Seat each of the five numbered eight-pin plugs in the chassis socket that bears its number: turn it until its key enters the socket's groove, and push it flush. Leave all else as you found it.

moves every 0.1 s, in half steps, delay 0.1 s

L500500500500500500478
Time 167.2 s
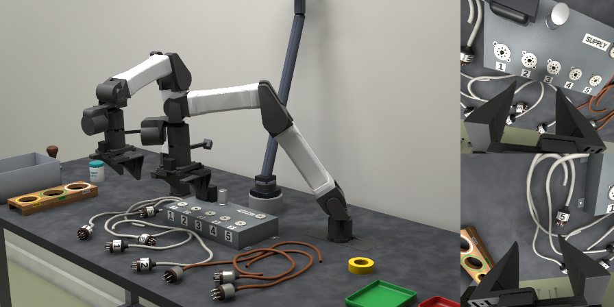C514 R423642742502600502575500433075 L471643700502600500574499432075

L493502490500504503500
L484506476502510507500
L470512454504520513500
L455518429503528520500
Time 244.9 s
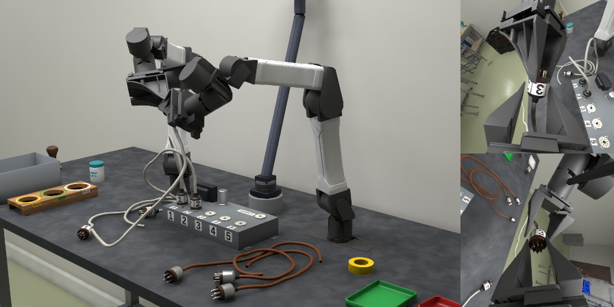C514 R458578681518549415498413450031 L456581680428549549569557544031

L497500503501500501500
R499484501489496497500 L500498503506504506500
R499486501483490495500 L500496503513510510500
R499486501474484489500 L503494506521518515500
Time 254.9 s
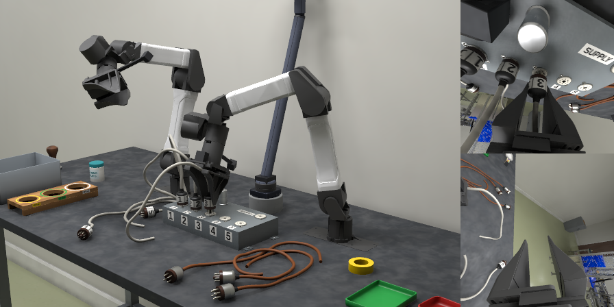C514 R427577703512540409470414459039 L481648700473590465578499438030

L496482501499500499500
L493482499
L494490503500500500500
hold
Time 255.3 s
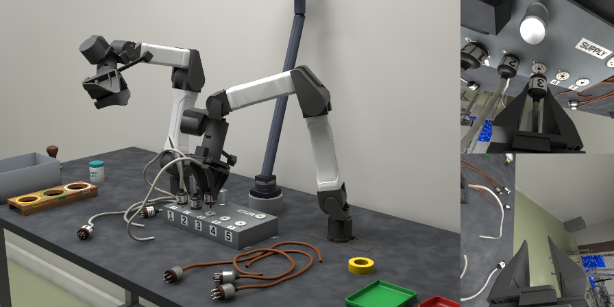C514 R427577703512540409470414459039 L481644699474590465578499438030

L496504499
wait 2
L496512501
L496520501
L496522499
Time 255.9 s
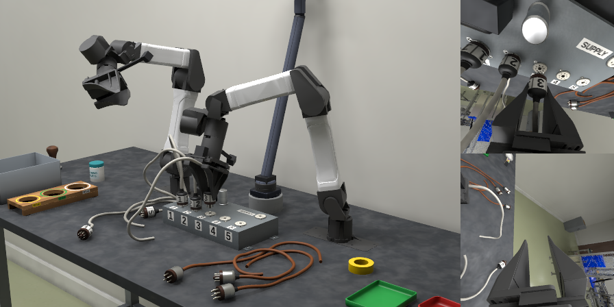C514 R427577703512540409470414459039 L480645700474590465578498438030

L496516499500498500500
L496508501
hold
L497502500
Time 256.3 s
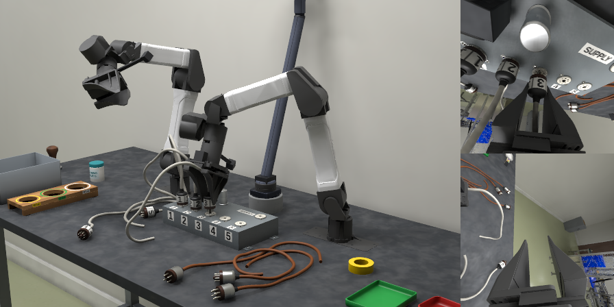C514 R427577703512540409470414459039 L480647699475590464579498439030

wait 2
L499500499
L499500496
L499502496
L500504497500500500500
L506510500501496496500
L511516503501492493500
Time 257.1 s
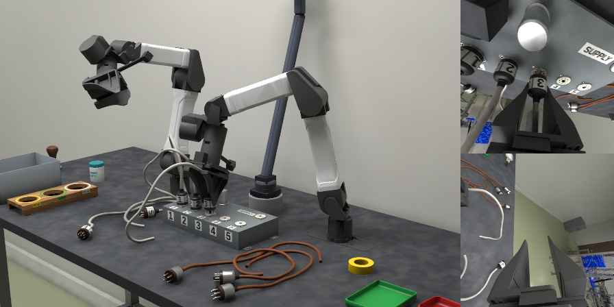C514 R427577703512540409470414459039 L480648699475590464579497439030

L517522503501498490500
L520526500500506486500
L524528501501512484500
L524530498501512484500
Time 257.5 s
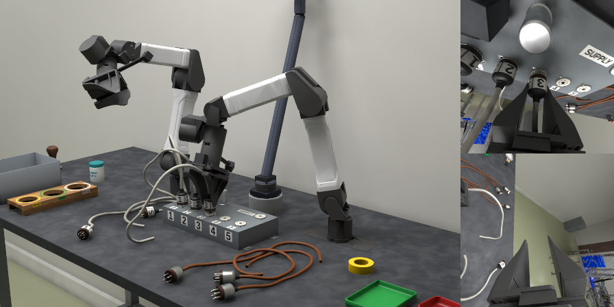C514 R427577703512540409470414459039 L481649699476590464580497440030

L527532501500508483500
L525532502500504483500
L525530500500502483500
hold
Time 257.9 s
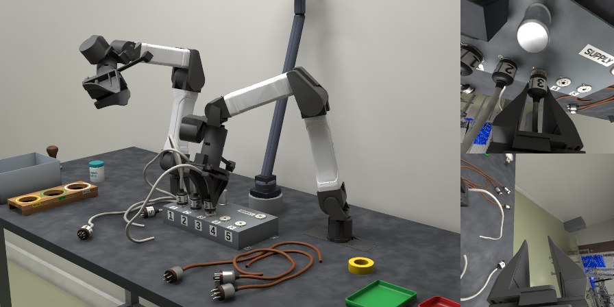C514 R427577703512540409470414459039 L481649699475590465579498439030

hold
L534544502500504477500
L544556504500504472500
L558574500499504463500
L572588500501506456500
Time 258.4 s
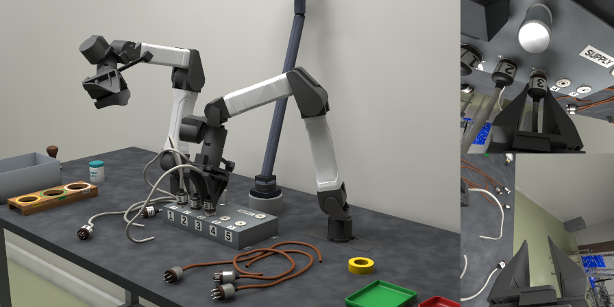C514 R427577703512540409470414459039 L481649699476591465580498440030

L588602501499506449500
L602616504500506442500
L609624500499504438500
L617630499497504434500
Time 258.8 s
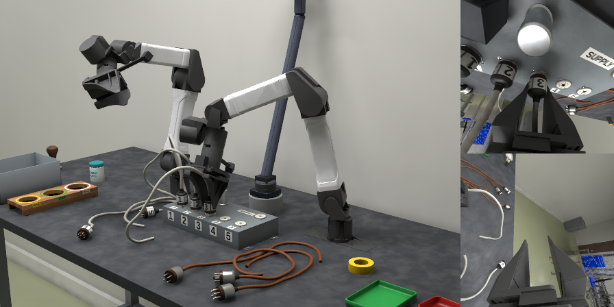C514 R427577703512540409470414459039 L482652699477591465580497440030

L617620499502504435500
L619616501506504436500
L619616504507504432500
L620616505507504426500
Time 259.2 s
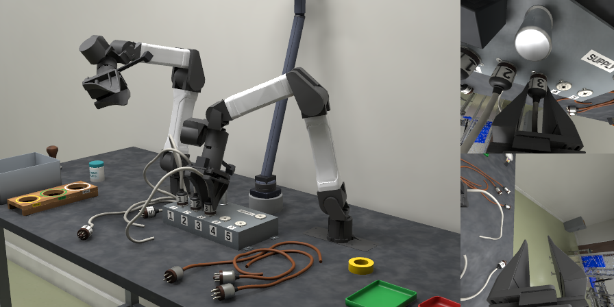C514 R426577703512540409470414459039 L482653699477591465580497440030

L617614505503504425500
L619614504500504428500
L623618502503504428500
L623618499505504432500
